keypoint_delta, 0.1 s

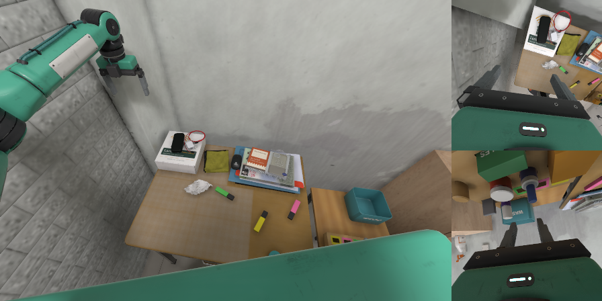R 535 729 162, 24 58 78, -95 -1 30, 44. L -349 385 598, -1 100 0, 100 1 -6, 110. Base. Head -8 50. Camera 859, 0 77 64, 100 0 0

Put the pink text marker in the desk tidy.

R452496533506506490508505496 L501500500 B500500500
